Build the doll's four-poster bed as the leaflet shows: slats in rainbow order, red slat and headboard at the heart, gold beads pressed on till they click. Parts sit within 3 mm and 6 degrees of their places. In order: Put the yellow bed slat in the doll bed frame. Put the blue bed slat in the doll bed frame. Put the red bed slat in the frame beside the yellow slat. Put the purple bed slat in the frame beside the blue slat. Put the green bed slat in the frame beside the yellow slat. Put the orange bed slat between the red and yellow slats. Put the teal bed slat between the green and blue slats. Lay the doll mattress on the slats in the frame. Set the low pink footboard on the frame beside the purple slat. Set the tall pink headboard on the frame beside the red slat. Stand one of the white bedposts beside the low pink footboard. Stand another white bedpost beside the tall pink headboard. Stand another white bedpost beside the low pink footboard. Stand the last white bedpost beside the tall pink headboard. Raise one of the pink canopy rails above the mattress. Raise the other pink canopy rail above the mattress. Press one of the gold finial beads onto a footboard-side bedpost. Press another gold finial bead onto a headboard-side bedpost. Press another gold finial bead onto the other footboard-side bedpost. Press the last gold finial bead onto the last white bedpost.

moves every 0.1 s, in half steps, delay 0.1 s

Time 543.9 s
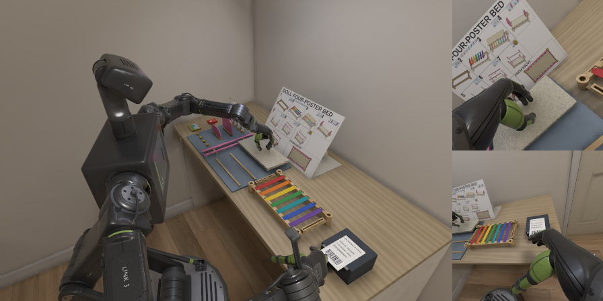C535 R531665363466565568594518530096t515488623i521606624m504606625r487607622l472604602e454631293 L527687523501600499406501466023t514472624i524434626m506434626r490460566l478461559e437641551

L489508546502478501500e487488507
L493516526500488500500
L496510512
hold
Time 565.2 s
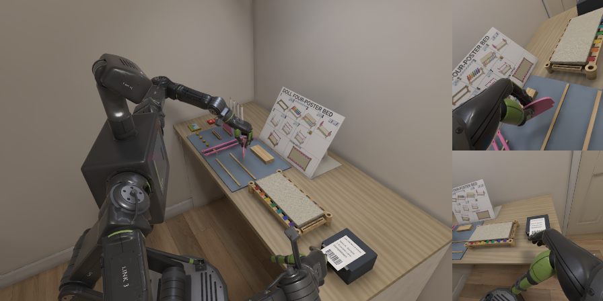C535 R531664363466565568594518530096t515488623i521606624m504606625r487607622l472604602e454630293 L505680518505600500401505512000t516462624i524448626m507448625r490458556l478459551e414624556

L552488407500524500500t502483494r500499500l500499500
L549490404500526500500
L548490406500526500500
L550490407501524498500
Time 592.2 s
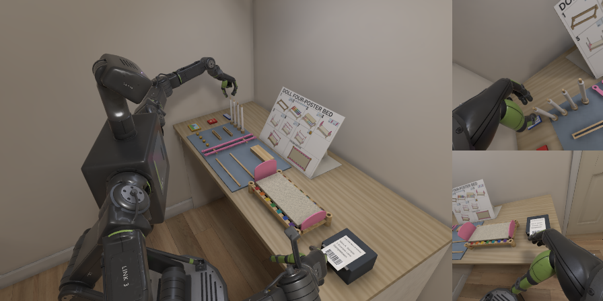C535 R531664363466565568594518530096t515488623i521606624m504606625r487607622l472604602e454631293 L490659618503600501412503452026t515474624i523433625m506432625r490460566l478461560e413620556

hold
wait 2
L501496498
L502496496
hold
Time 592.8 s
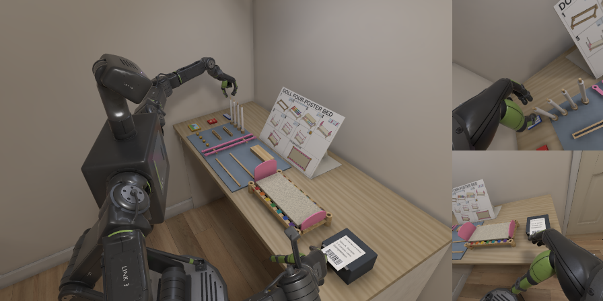C535 R531664363466565568594518530096t515488623i521606624m504606625r487607622l472604602e454631293 L490659618503600502412503452026t515474624i523433625m506432625r490460566l478461560e413620556

hold
L499496497
hold
L499498497
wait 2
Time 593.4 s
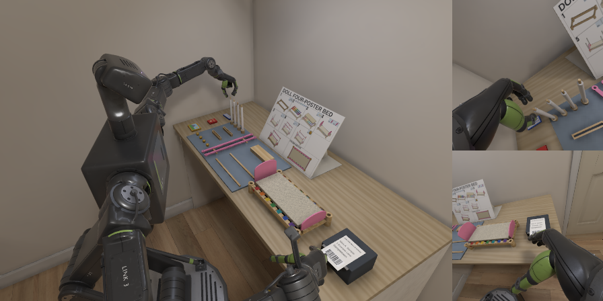C535 R531664363466565568594518530096t515488623i521606624m504606625r487607622l472604602e454631293 L491659617503600501412503452026t515474624i523433625m506432625r490460566l478461560e413620556

hold
L498514499
L499532497501502498500
L499542497
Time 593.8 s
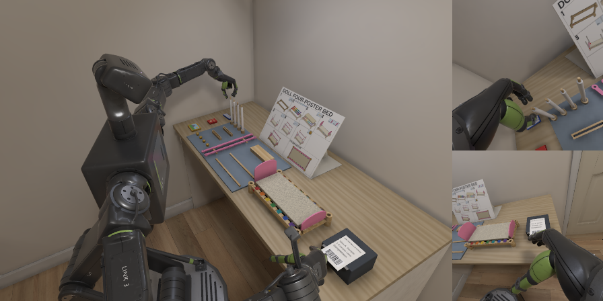C535 R531664363466565568594518530096t515488623i521606624m504606625r487607622l472604602e454631293 L491662617503600501412503453026t515474624i523433625m506432625r490460566l478461560e413620556

L498542499
L499540497
L499532497
L499516497
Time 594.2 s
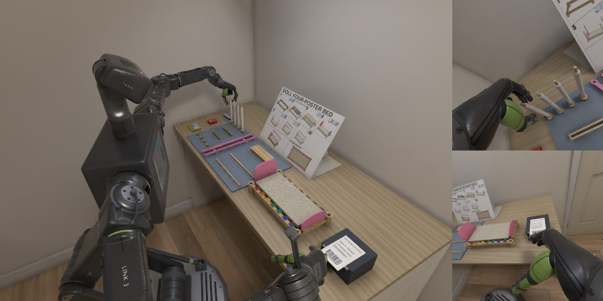C535 R531664363466565568594518530096t515488623i521606624m504606625r487607622l472604602e454631293 L491672617503600502412504453026t515474624i523433625m506432625r490460566l478461560e412619556

L499504497
L499498497501500498500
hold
hold
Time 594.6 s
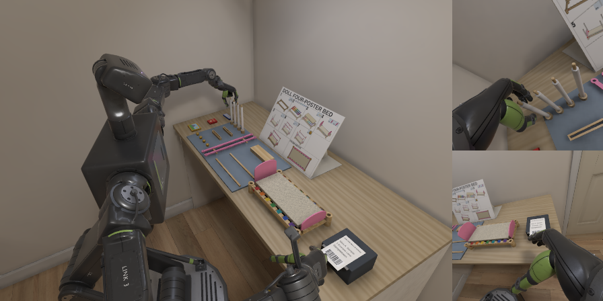C535 R531664363466565568594518530096t515488623i521606624m504606625r487607622l472604602e454631293 L491673617504600502412505453026t515474624i523433625m506432625r490460566l478461560e412619556

Lt500496500i500505500m500504500
hold
Li500505500m500504500
Lt500497500i500505500m500504500
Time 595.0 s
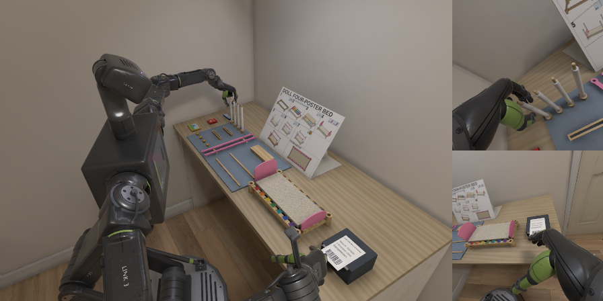C535 R531664363466565568594518530096t515488623i521606624m504606625r487607622l472604602e454631293 L491673617504600502412505453019t515471624i523437625m506436625r490460566l478461560e412619556

Lt500497500i500505500m500504500
Lt500497500i500505500m500504500
Lt500497501i500506500m500504501
Lt500497501i500506500m500504501
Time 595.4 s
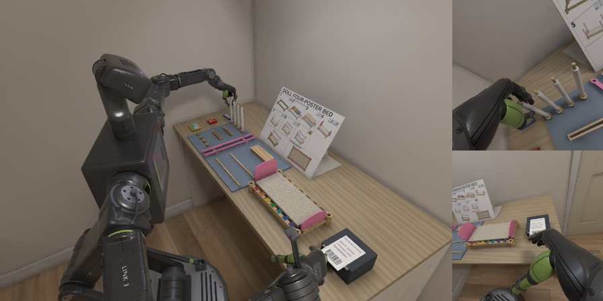C535 R531664363466565568594518530096t515488623i521606624m504606625r487607622l472604602e454631293 L491673617504600502412505453011t515468624i523442626m506440625r490460566l478461560e412619556

Lt500496500i500506500m500505500
Lt500494500i500505500m500506500
Lt500497499i500502499m500502499
Lt500495499i499502499r500500499l500499499
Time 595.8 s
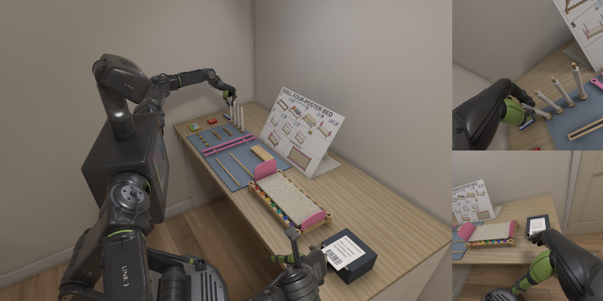C535 R531664363466565568594518530096t515488623i521606624m504606625r487607622l472604602e454631293 L491673617504600502412505453004t515466625i524448626m506444626r490460566l478461560e412619556

Lr500500498l501499498
Lm500502499r500500497
Ll501500498
hold
hold
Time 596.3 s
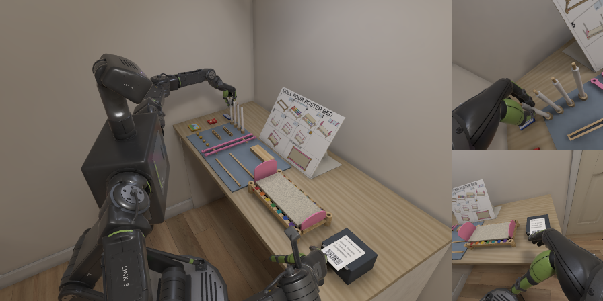C535 R531664363466565568594518530096t515488623i521606624m504606625r487607622l472604602e454631293 L491673617504600502412505453004t515464625i523448626m506443626r490460564l479460558e412619556

L500472500
L498444499
L499420497
L502404496
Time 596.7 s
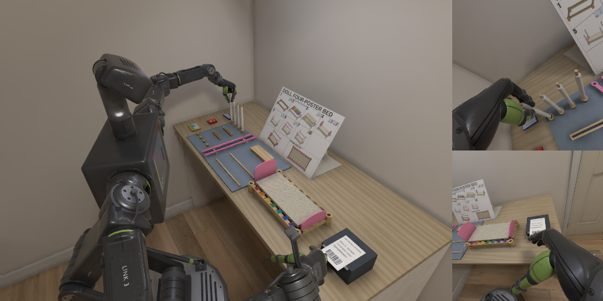C535 R531664363466565568594518530096t515488623i521606624m504606625r487607622l472604602e454631293 L491666617504600502412504453004t515465625i523448626m506443626r490460563l479461557e411618556

L501394498
L499394497
L501402494
L505408491499502502500
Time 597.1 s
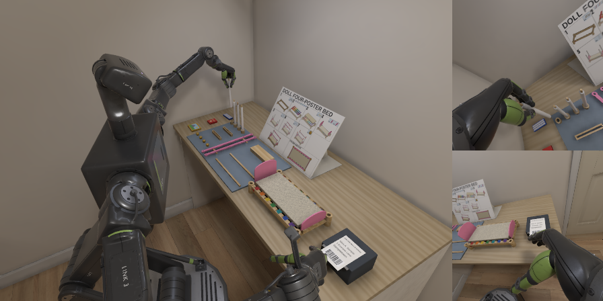C535 R530664363466565568594518530096t515488623i521606624m504606625r487607622l472604602e454631293 L490643617505600502412505453004t515464625i523448626m506443626r490460563l479461557e416622556

L510412478
L520412454
L526426435502506501500
L533456422500520500500
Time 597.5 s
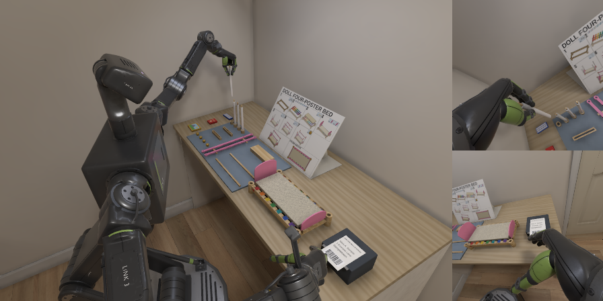C535 R531664363466565568594518530096t515488623i521606624m504606625r487607622l472604602e454631293 L493625610504600501411504454004t515464625i523448626m506443626r490460563l479461557e429622555

L537486413500528500500
L538506407500526500500
L540514404498524499500
L542518400498524499500
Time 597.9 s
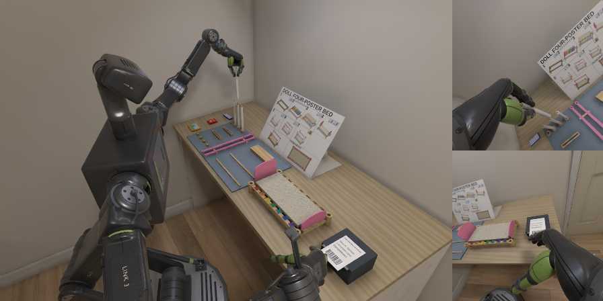C535 R531664363466565568594518530096t515488623i521606624m504606625r487607622l472604602e454631293 L500622594504600502405504469004t515464625i523448626m506443626r490460563l479461557e430624555

L543518398498522499500
L543518398498522499500e504516497
L542518400498522499500
L542516400498522499500
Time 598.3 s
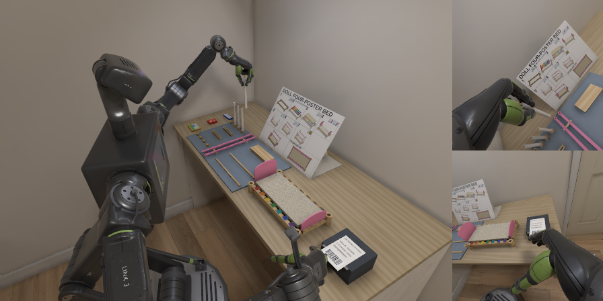C535 R531664363466565568594518530096t515488623i521606624m504606625r487607622l472604602e454630293 L511627569504600501401504488004t515464625i523448626m506443626r490460563l479461557e430628555

L543516398498524499500
L542516400498522499500
L542516400498522499500
L541516402500522500500
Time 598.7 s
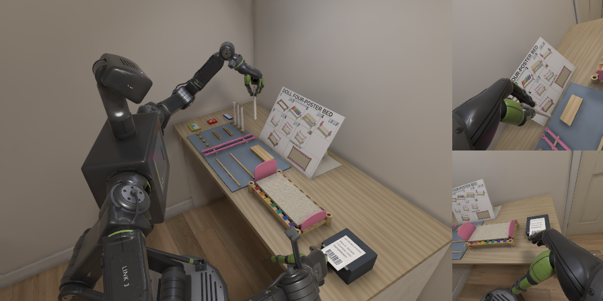C535 R531665363466565568594518530096t515488623i521606624m504606625r487607622l472604602e454630293 L520631547504600500400504504004t515464625i523448626m506443626r490460563l479461557e437633552

L542516400500522500500
L541516402499522497500
L541518402499522497500
L541516402500522500500
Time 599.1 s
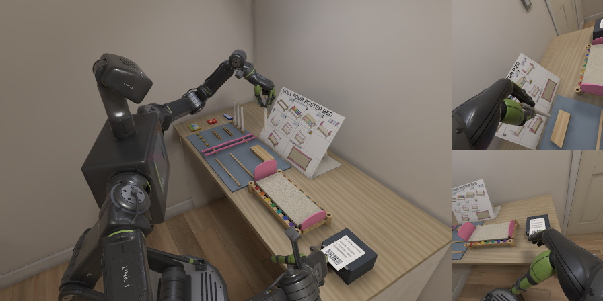C535 R531665363466565568594518530096t515488623i521606624m504606625r487607622l472604602e454630293 L530636525505600499402505521004t515464625i523448626m506443626r490460563l479461557e449638547

L540516404500522500500
L538516403500522500500
L539518401500520500500
L541516402499520497500
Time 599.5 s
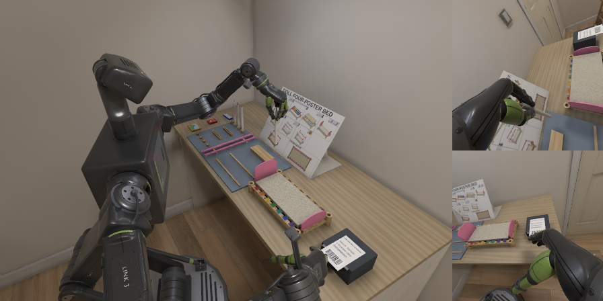C535 R531665363466565568594518530096t515488623i521606624m504606625r487607622l472604602e453630293 L539640503504600499407504537004t515464625i523448626m506443626r490460563l479461557e462641539

L540516404499522497500
L540516404500522500500
L540516404500522500500
L540518404501522498500
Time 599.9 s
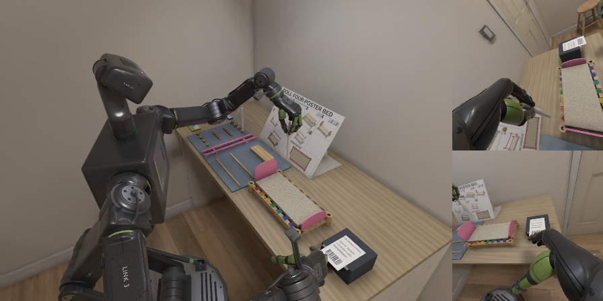C535 R531665363466565568594518530096t515488623i521606624m504606625r487607622l472604602e453630293 L549644482503600498415504552004t515464625i523448626m506443626r490460563l479461557e474642527

L538518403499522497500
L538516403498520499500
L540516404501520498500
L539516405501522498500
